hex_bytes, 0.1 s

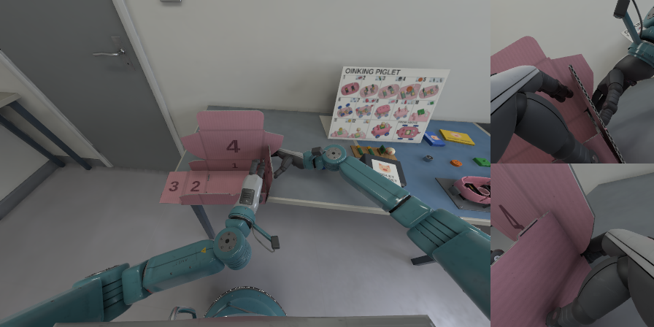R 70 458 359, -82 40 -40, -37 14 92, 78, tips 13 6 125, 21 99 125, 5 100 125. L 47 433 290, 29 66 70, -3 73 -68, 96, tips 16 13 123, 21 -102 125, 4 -107 125. Base. Camera 1283, 0 76 65, 100 0 0

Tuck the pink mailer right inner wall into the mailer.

8008008008008008004D28007F080080080080080180E80881A80C7C69137A985A1D4800800800800800800800800800800800800
